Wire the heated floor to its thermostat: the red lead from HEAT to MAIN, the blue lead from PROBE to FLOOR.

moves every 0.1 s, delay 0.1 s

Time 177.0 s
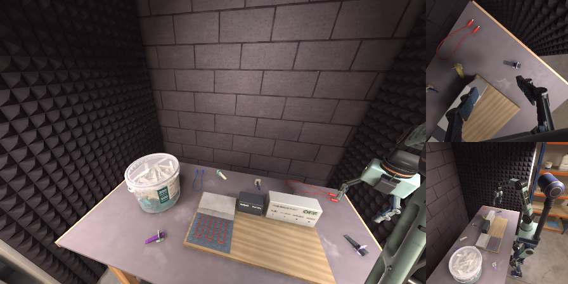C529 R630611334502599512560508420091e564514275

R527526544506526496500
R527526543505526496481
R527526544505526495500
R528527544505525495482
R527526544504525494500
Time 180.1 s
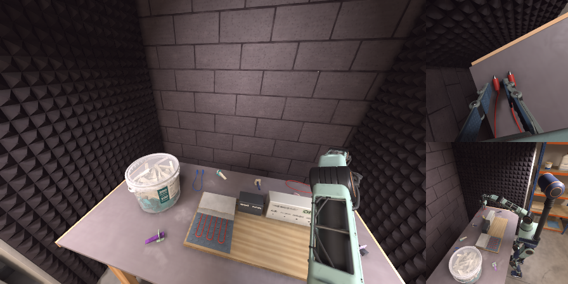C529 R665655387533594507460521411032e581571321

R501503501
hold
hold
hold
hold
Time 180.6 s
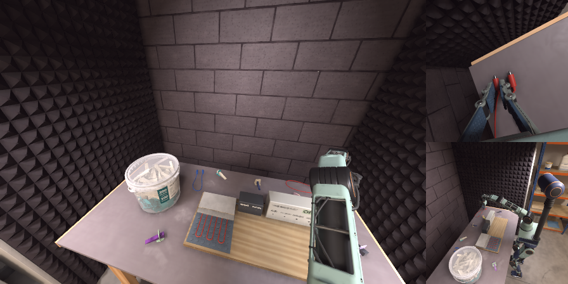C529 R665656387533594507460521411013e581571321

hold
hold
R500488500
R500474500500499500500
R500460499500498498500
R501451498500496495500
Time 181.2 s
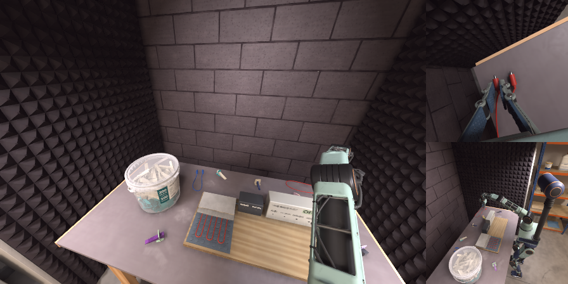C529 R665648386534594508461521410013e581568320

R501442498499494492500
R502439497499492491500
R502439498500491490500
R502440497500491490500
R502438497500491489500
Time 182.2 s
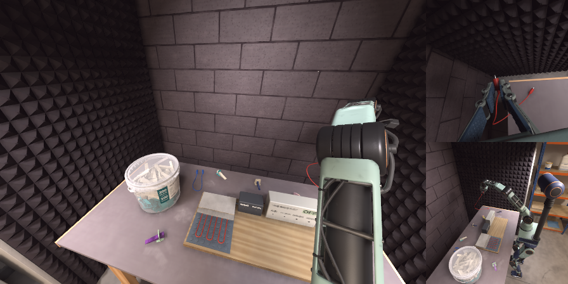C529 R666583383560577524501529404013e563534306

R502440497501491490500
R502441497502490490500
R500440494501489491500
R499438489500487493500
R498441486499487495500
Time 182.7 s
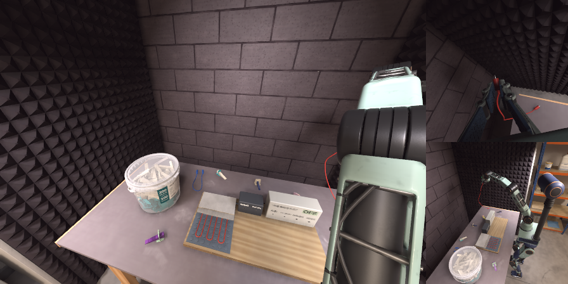C529 R667553381566565537523529407013e560523294

R497441483499487496500
R495444482498487497500
R495451481497487498500
R495465480496487499500
R495480478496488499500
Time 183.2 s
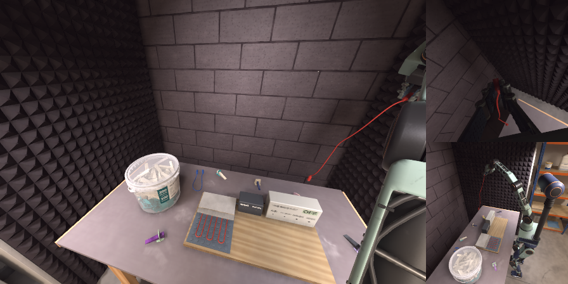C529 R664520371559562552550523416013e566518283

R493489474494487499500
R490494469492485499500
R489497467490485499500
R489498466488486499500
R488498465487486499500
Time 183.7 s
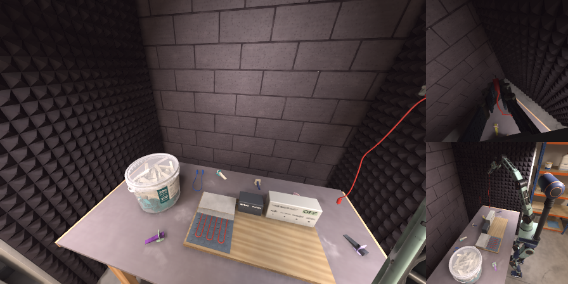C529 R659515355546569557571510430013e567514273

R488498465487486498500
R490497468488487497500
R491498472489488496500
R492498476491490496500
R493498479493491496500
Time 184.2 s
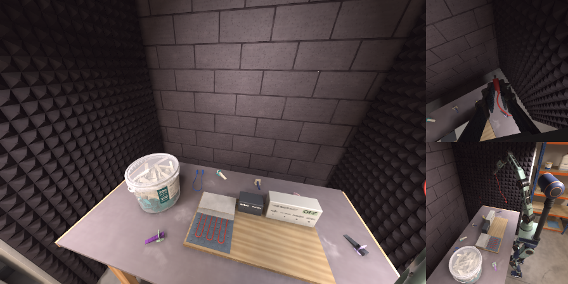C529 R653513339537577551585493448013e568513267

R494498481494492496500
R494499482494493496500
R495499483495493496500
R495500485495493496500
R497500489497495497500
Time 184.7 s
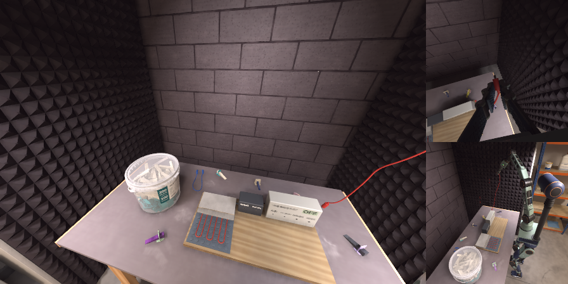C529 R650512328536580548591480465013e563510262

R498500493498497498500
R499499496
R500500499499500499500
R500500500
hold
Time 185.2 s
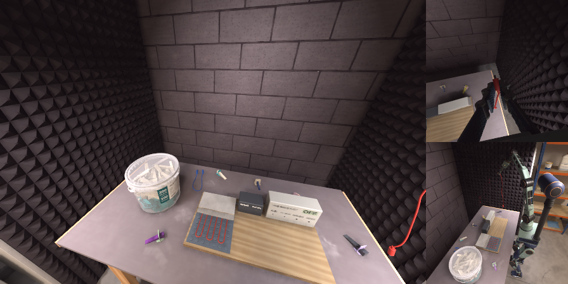C529 R649512325537580547592476470013e561509260

hold
hold
hold
hold
hold
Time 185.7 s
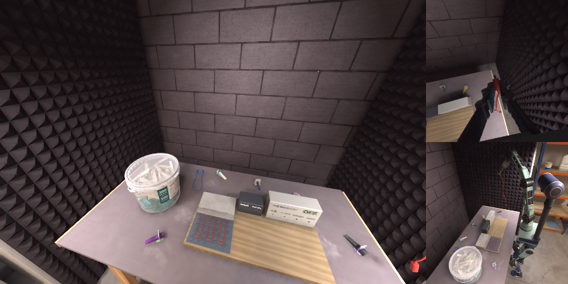C529 R649512325537580547592476469013e561509260

B500502500
B499505500
B498509501
B498513501
B498517501
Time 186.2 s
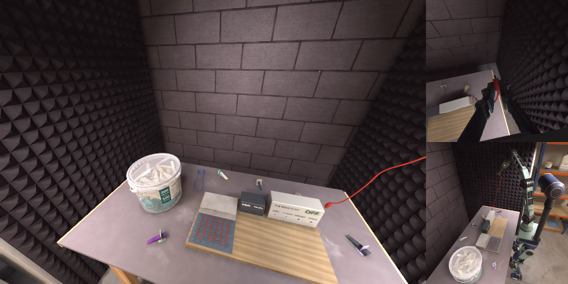C529 R649512325537580547592476469013e561509260

B498520501
B497523501
B496527502
B495530502
B495532502
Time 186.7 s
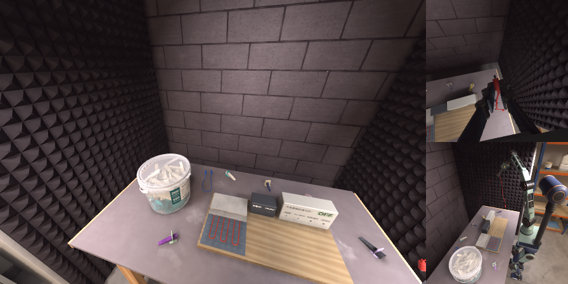C529 R649512325537580547592476470013e562509260

B496534502
B496535503
B495537503
B494537502
B494538502
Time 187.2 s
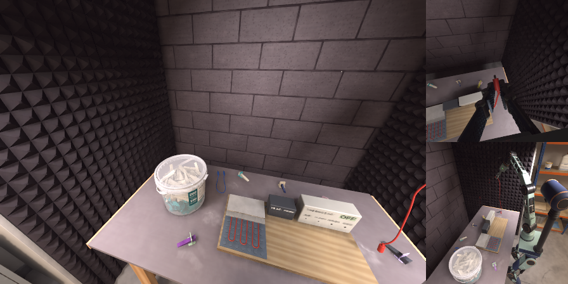C529 R649512325537580547592476469013e561509260

B495537502
B495537503
B495536503
B495535502
B496533502
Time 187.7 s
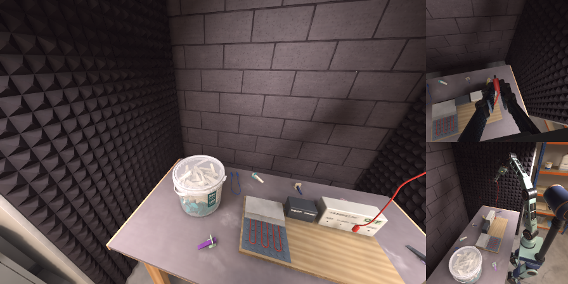C529 R649512325537580547592476469013e563509259

B496530502
B496527502
B497523501
B497520501
B498516501
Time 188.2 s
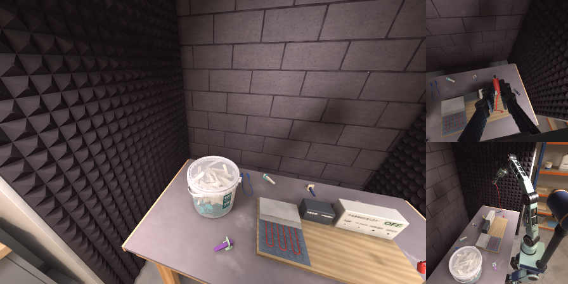C529 R649512325537580547592475469013e562509260

B498513501
B499509501
B499505501
hold
hold
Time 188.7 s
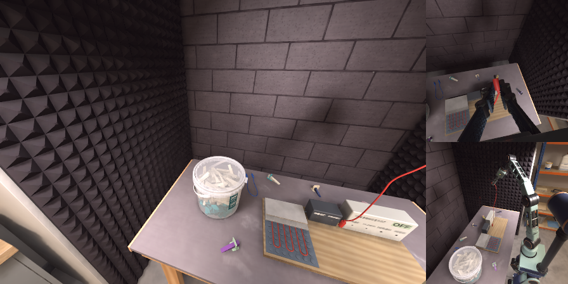C529 R649512325537580547592476469013e561509260

hold
hold
hold
hold
hold
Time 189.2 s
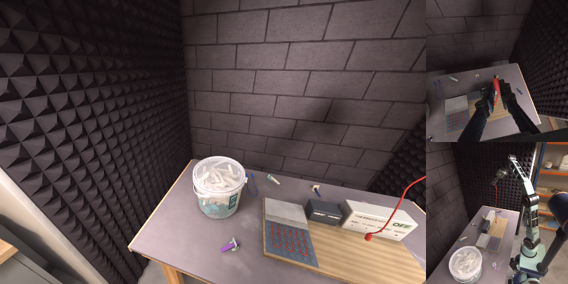C529 R649512325537580547592476469013e561509260

hold
hold
hold
R502500501500500501500
R503500502499500501500
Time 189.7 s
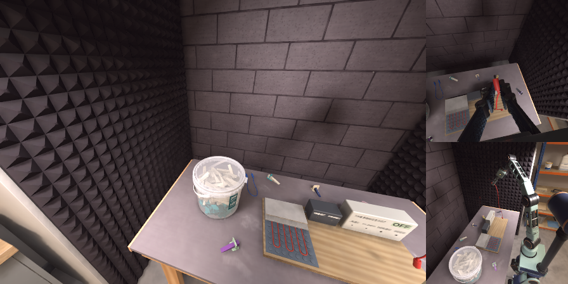C529 R649512325537580547592476469013e561509260

R503501502499500501500
R502501501
R501507500
R500514499
R497521495499500501500
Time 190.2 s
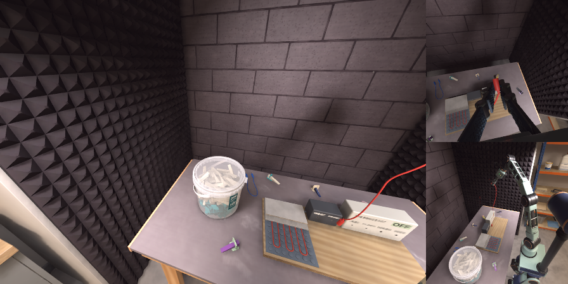C529 R650515326536581547592477470013e563510261

R496528489497500503500
R495541483496499505500
R494551479495499506500
R492556476495500506500
R489557475495500506500
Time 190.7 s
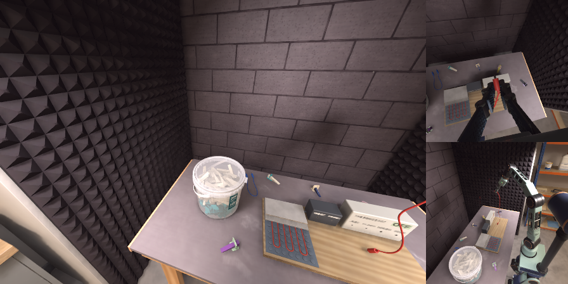C529 R647536318529586542594482472013e554507254

R489557475495500506500
R489557475495500506500
R489558475495500507500
R489558475495500507500
R487557479495500506500
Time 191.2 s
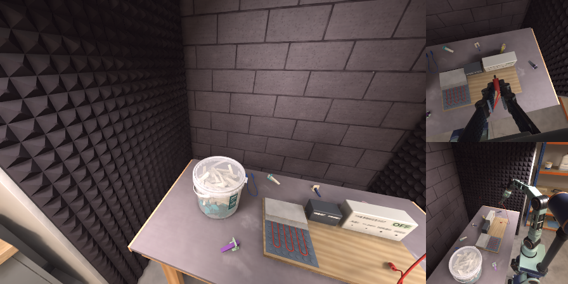C529 R641568304519592535596491473013e547505248

R485559485496500505500
R482558494496500504500
R479558502497501504500
R476555512498501504500
R474553520498500503500
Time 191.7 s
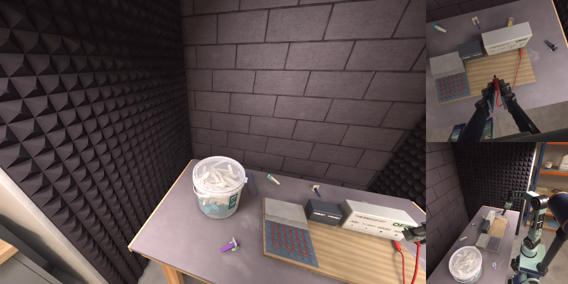C529 R632601300511595529596497473013e547505248

R473548528499500502500
R471544536
R472538540
R472535543501500500500
R476536542502500500500
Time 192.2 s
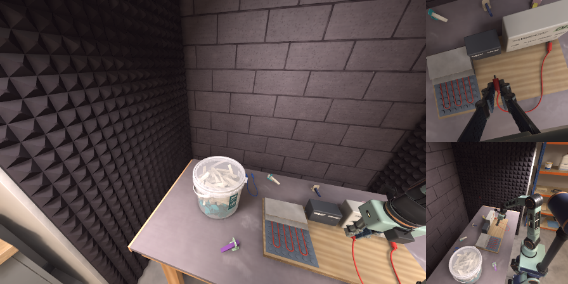C529 R617625319508596528596500472013e553507257

R481537536
R489534525
R497527515
R500515507
hold
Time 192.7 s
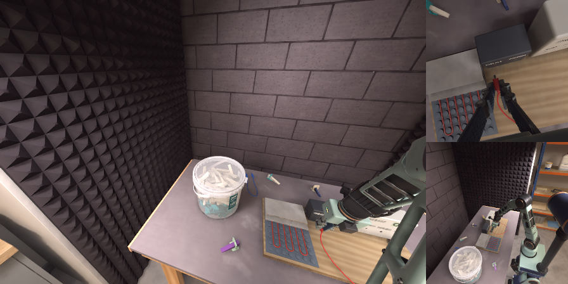C529 R610642332508596528596500472013e561512271

hold
hold
R505500505498500500500
R509500509497500501500
R508500510497500501500
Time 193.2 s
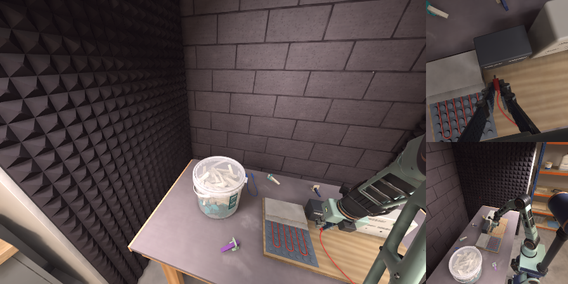C529 R611643335508596527596500472013e562513273

R505500509498500500500
R504499508
R503500508
R502500508
R503500509
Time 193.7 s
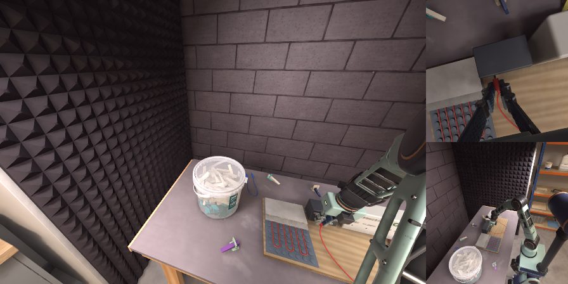C529 R613643339507597525596500473013e564515278

R504500510
R504500511
R504500510
R503500507
R501500502
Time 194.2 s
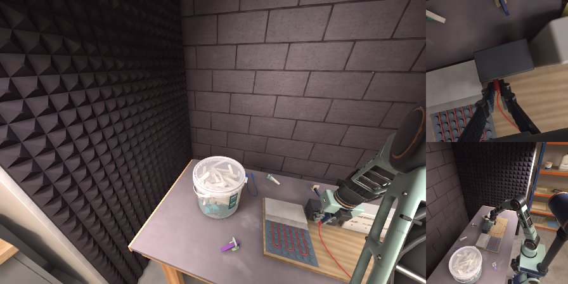C529 R614643341507597523596500472013e565516280

R500500497
R500499496
hold
R500499497
hold
R500499497500500501518
hold
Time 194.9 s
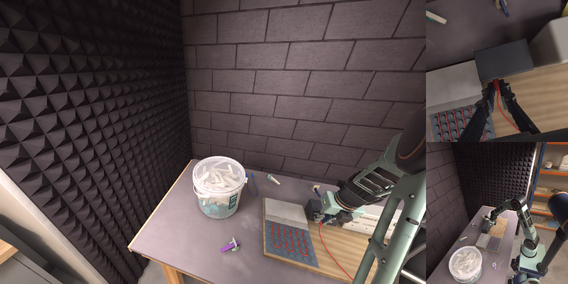C529 R614644340508596525596500472013e564515278

hold
hold
hold
hold
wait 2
R499488497
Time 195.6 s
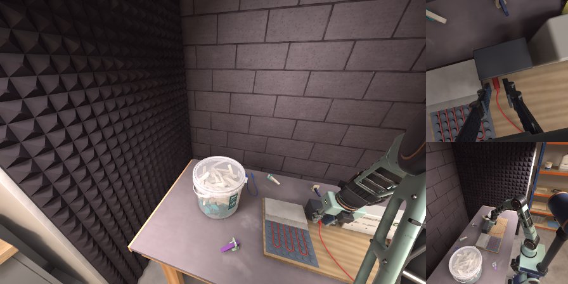C529 R614643340507596525596500472032e564515278

R500476493500501500500
R510469488500502499500
R523471485499504500500
R540484485499506501500
R554497485499508500500
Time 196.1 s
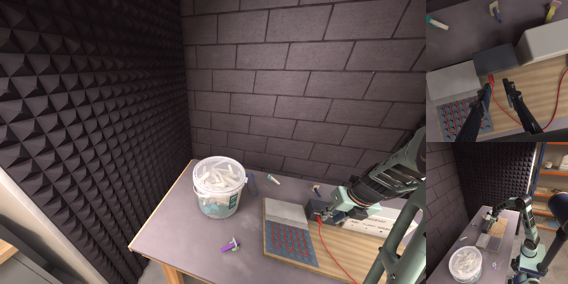C529 R617633336508596525595500470032e561512272

R560505485499509500500
R559506485500509500500
R558505485500509500500
R558505485500508499500
R558507485500508499500
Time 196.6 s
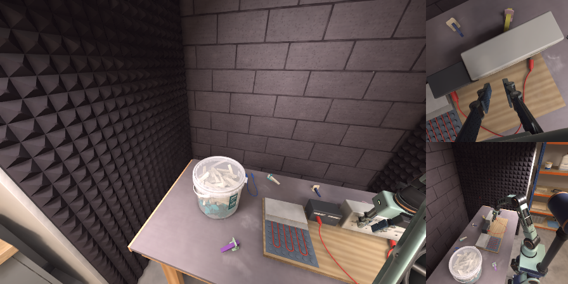C529 R650632327511597522589501454032e576519277

R555509486499508499500
R542513489499507499500
R526515493500504499500
R512510497501502499500
hold
